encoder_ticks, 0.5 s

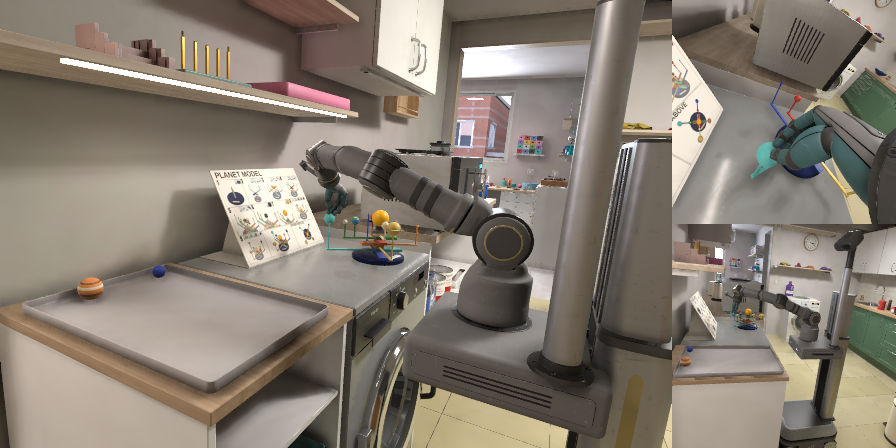R joints -11 65 -72 54 26 67 88, 586 -283 153, 31 -13 -94, -41 -91 0, 2, tips 13 32 104, 18 46 104, 3 47 105. Torso joints 525. Base. Camera -18 820 348, 46 -87 -18, -88 -48 5
1919,2784,1223,2659,2343,2814,3051,2,13,32,104,18,46,104,3,47,105,525,0,0,2048

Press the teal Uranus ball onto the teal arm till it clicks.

1915,2793,1228,2672,2345,2798,3056,5,13,31,104,18,48,105,3,49,105,525,0,0,2048
